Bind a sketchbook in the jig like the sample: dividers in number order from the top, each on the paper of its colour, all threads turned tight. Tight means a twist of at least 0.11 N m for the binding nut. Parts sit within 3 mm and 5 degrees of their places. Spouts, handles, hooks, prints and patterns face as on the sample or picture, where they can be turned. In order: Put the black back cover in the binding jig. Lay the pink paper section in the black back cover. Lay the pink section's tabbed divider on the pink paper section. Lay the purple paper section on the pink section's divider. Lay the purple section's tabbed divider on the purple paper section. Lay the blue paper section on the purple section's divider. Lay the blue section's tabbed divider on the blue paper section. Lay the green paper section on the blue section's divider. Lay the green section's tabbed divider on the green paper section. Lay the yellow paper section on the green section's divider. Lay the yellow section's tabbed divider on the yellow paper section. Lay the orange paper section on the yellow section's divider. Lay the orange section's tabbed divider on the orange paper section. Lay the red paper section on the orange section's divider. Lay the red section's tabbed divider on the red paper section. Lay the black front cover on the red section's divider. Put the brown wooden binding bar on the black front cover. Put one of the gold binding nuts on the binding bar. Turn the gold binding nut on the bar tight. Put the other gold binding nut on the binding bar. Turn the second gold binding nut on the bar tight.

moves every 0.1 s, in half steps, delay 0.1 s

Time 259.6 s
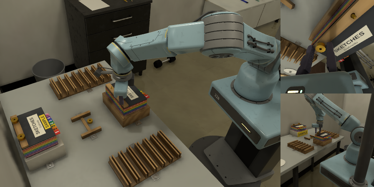C542 R493661416499600499482500598030e555571382

R486498494500388500500
R488498492500386500500
R492500490500386500500
R494500488500388500500
R496500486500388500500
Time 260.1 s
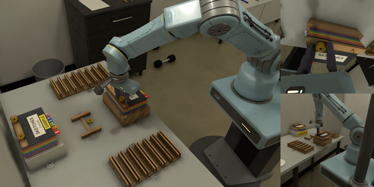C542 R490660414499600500408499540030e554564392

R498500486500388498500
R502500486500388498500
R506500488500390500500
R508498488500388500500
R510500490500390500500
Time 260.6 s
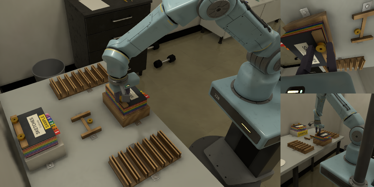C542 R491660411500600500428500430031e553557406

R512500492500388500500
R514500496500388500500
R514500498500390500500
R514500502500388500500
R514500504500388500500
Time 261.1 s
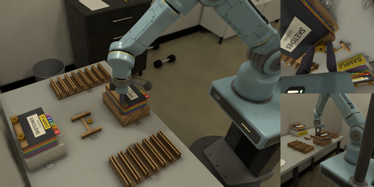C542 R494661410500600500527500404030e552553418

R512500506500388500500
R510500510500388500500
R508500512500388500500
R506500514500388500500
R504502514500388500500
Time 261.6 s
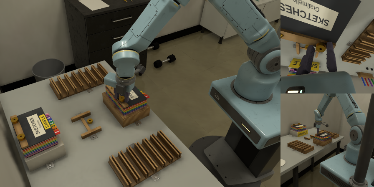C542 R497660413500600501598501478030e551551431

R500502514500388500500
R496500514500388500500
R494500512500388500500
R492500512500390500500
R488500508500390500500
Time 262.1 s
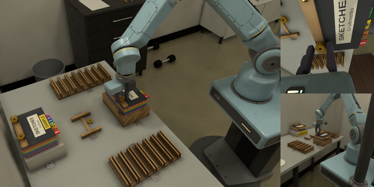C542 R496661417499600501566500575030e549554444

R488500506500394498500
R490500502500404498500
R490500500500416500500
R492500496500436500500
R496502494500456500500
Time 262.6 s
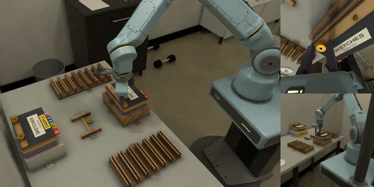C542 R493661417500600501487499599030e547559451

R498500496500476500500
R500500500
hold
hold
R500500500500500500482
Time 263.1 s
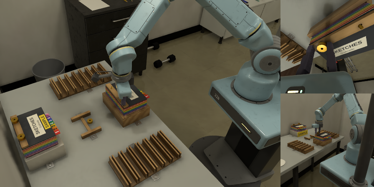C542 R493661417500600501476499597030e546559452

hold
hold
hold
hold
hold
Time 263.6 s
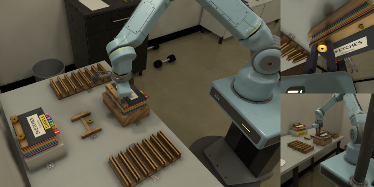C542 R493661417500600501476499597020e546559452

R500500500500504500500
R502500500500518500500
R504500498500534500500
R506500498500556500500
R506500498500576500500
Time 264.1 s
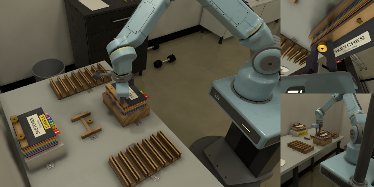C542 R494661417500600501503499600020e547558450

R508500496500592500500
R508500496500602500500
R508500494500610502500
R508500492500614502500
R506500490500614500500
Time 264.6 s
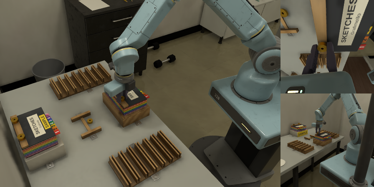C542 R496661415499600501585500553020e549554440

R504500490500614500500
R502500490500614500500
R500500490500616500500
R496500492500614500500
R496500492500614500500
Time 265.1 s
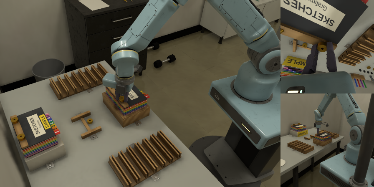C542 R496661412499600500586501450020e551552428

R494500494500614500500
R492500494500614500500
R490500496500616500500
R490500498500612498500
R490500500500614498500
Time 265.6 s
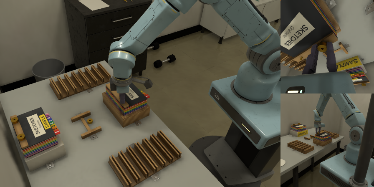C542 R493661411500600500495500400020e552554415

R492500502500610500500
R494500502500584500500
R496500502500554500500
R498500502500542500500
R498500502500538500500
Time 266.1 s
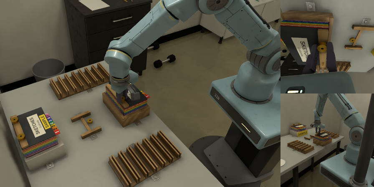C542 R492661411500600500430500428020e553556407

R498500502500538500500
R498500502500540500500
R498500504500566500500
R496500506500596500500
R498500508500610500500
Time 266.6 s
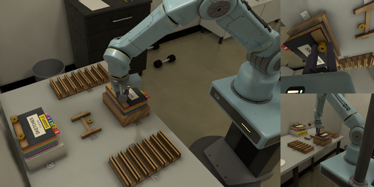C542 R491661412500600500402500479020e553558401

R500500510500614500500
R502500510500614500500
R504500508500614500500
R506500506500614500500
R508500506500610500500
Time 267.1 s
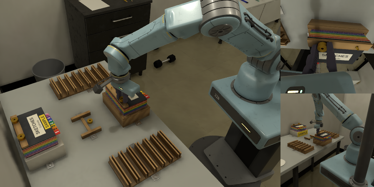C542 R492661414500600499436500577020e555565389

R506500504500586500500
R504500502500556500500
R502500500500540500500
R502500500500538500500
R502500500500536500500
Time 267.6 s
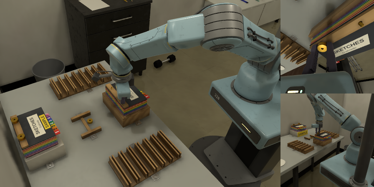C542 R493661415500600499485501599020e556569383

R502500500500536500500
R502500500500538500500
R502500500500538500500
R502500500500536500500
R502500500500536500500
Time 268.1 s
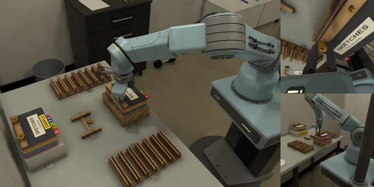C542 R494661415500600499524501597020e557574378

R502500500500538500500
R502500500500540500500
R504500500500554500500
R504500498502570500500e506538468
R504500498502566500500e506552462
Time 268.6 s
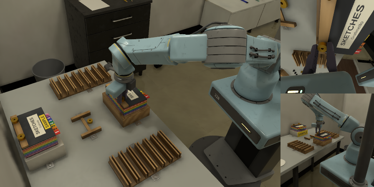C542 R495661414500600499561501579020e557578374

R504500498500548500500e504558464
R502500500500526500500
hold
hold
R500500500500498500510
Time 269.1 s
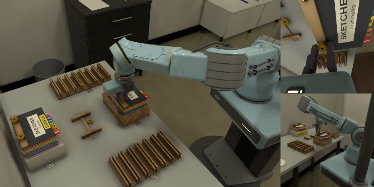C542 R496661413499600499582501557020e558588367

hold
R500500500500500500500
hold
R500500500500498500500
R502500504500486500500
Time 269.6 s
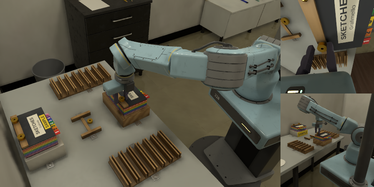C542 R496661413500600499582501557031e558588367

R502498508500468500500
R500500508500446500500
R496500508500426500500
R492500506500408500500
R488498506500396500500e490464534
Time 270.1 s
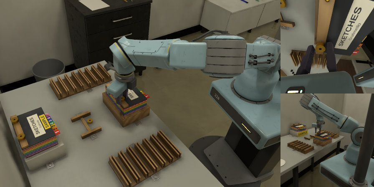C542 R495661416500600499537501593031e557579373

R484498502500388500500e490462538
R484500500500388500500
R488500496500390500500
R488500492500388500500
R490500490500388500500
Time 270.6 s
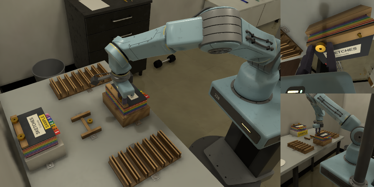C542 R491661415499600500436500577031e555569385

R492500490500390500500
R494498488500388500500
R496498486500388500500
R500500486500390498500
R504500486500390498500
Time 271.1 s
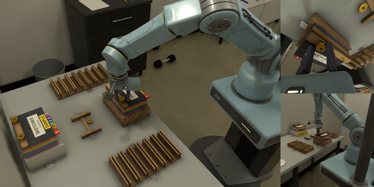C542 R490661412500600500402499482031e553561396

R506500488500388500500
R508500490500388500500
R510500490500390500500
R512500492500390500500
R514500496500388500500
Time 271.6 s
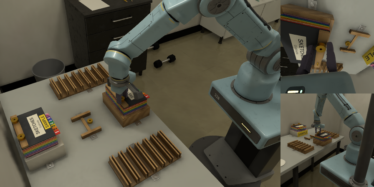C542 R492661410500600500468500405031e553555408

R514500500500390500500
R512500502500400500500e500488532
R510500504500412500500
R506500506500434500500
R502500508500452500500
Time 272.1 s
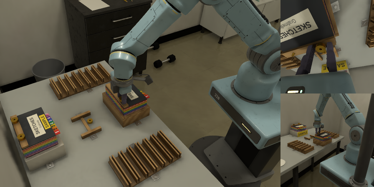C542 R495661411500600500553500415031e552552417

R500500504500476500500
hold
R500500500500500500500
hold
R500500500500500500481
hold
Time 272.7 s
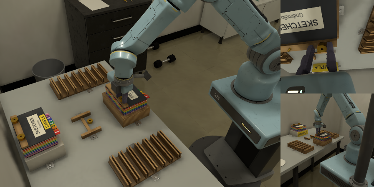C542 R495661411500600500562500422030e552552419

hold
hold
hold
hold
R502500500500502500500
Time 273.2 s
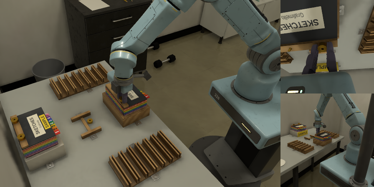C542 R495661411500600500562500422021e552552419

R500500498500514500500
R498500498500532500500
R494500498500556500500
R492500498500576500500
R492500500500594500500
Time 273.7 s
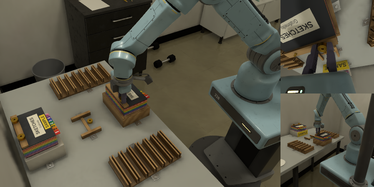C542 R494661411500600500526500404020e553553414

R490500500500606500500
R490500502500610500500
R490500504500614500500
R492500506500614500500
R494500508500614500500
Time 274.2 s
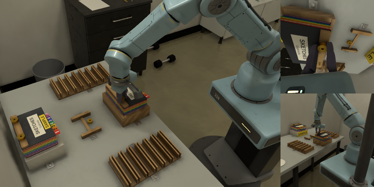C542 R492661411499600500429499430020e553557402

R496500508500614500500
R498500510500614500500
R500500510500612500500
R502500510500608500500
R502500506500584500500
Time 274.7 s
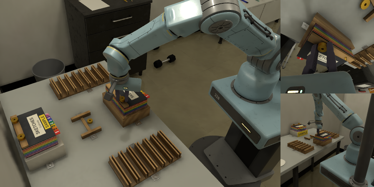C542 R491661413499600499404500529020e554564391

R502500504500554500500
R502500502500540500500
R502500502500538500500
R502500502500538500500
R502500502500540500500
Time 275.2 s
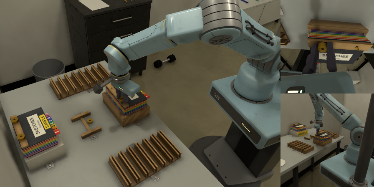C542 R492661414499600499423500564020e555567387

R506500504500566500500
R508500504500594500500
R508500502500582500500
R504500500500556500500
R498500500500482500500
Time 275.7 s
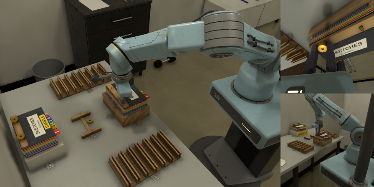C542 R493661415499600499481501598020e556573379

hold
hold
hold
hold
R502500500500516500500
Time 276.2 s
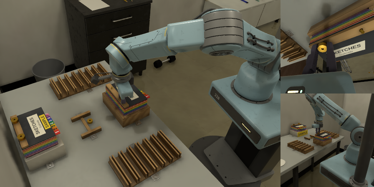C542 R493661415499600499466501594020e556571381

R504500500500532500500
R504500500500540500500
R504500500500538500500
R502500500500522500500
R502500500500508500500
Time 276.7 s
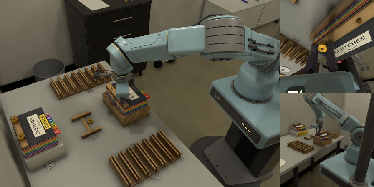C542 R493661415499600499493501600020e556574378

R500500500
hold
R500500500500502500513
hold
hold
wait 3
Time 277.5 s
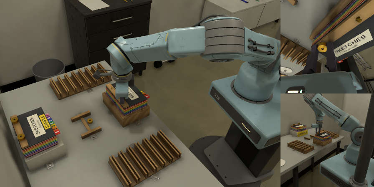C542 R493661415499600499494501600025e556574378

hold
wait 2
R500498500
R500494502
R500480504
R496466506500498500500
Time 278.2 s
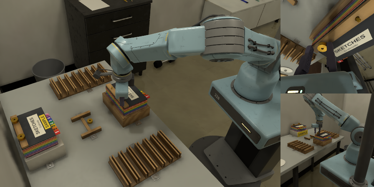C542 R493660415499600499494501600033e557573378

R480462502500490500500
R458470496500482500500
R438500488500472498500
R424530482500464498500
R422554482500464500500
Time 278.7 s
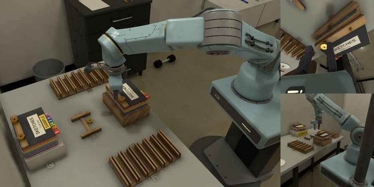C542 R485654414500600499481501598033e553573383

R428566484500466502500
R432572484500466502500
R434570486500468500500
R448558488498476500500
R464542492498484502500
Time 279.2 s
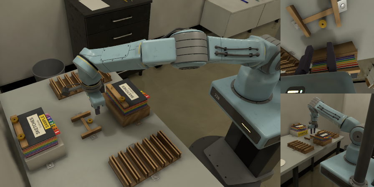C542 R464672410501600500449500586033e537595393

R480522496500490502500
R492510498
hold
R502502500
hold
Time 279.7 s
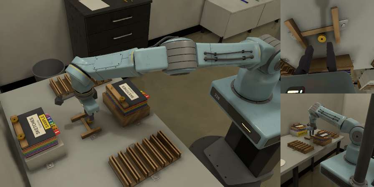C542 R460676409500600500444500583033e536599394

R500500500
hold
R500506500
R500514500
R500524500
R502530500
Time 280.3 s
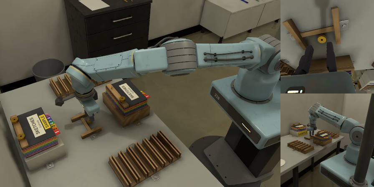C542 R460679409500600500444500583033e535601394

R502530498
R502526496
R502518498
R502508498
R500502498
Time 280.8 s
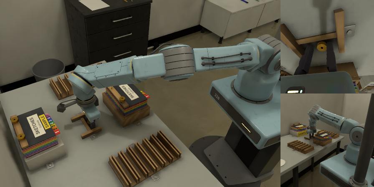C542 R461685408500600500444500583033e535604394

hold
R500500500
hold
R500500500500500502467
hold
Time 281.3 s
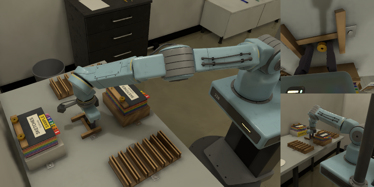C542 R461686408499600500444500583031e535604394

hold
hold
hold
hold
R500498500
R500488500
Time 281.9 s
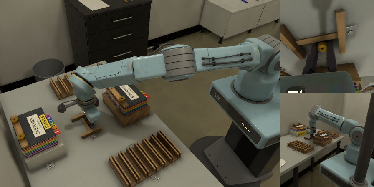C542 R461686408499600500444500583020e535604394

R502474500500496500500
R504462502500482500500
R506458506500468498500
R508460510500452498500
R510466510500440500500
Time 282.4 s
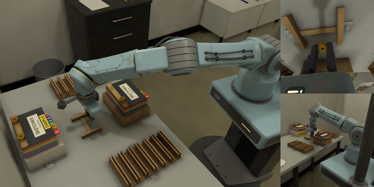C542 R462677409499600500430500571020e536595395

R512470510500436500500e508460510
R512472510500434500500e508464510
R512474510500434500500
R512472512500434500500
R512474512500434500500
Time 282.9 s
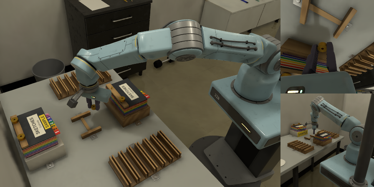C542 R465669412499600499401499516020e539584399

R512476510502436500500
R512474510502434500500
R512474512500434498500
R510476512500434500500
R512476510500434500500
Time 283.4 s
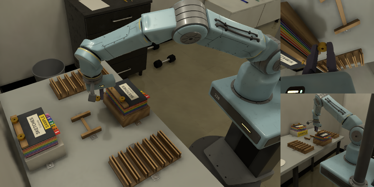C542 R468662415499600499411499455020e541574406

R512474510500436500500
R512476512500434500500
R512476510500434500500
R512476510500434500500
R512478510500436500500
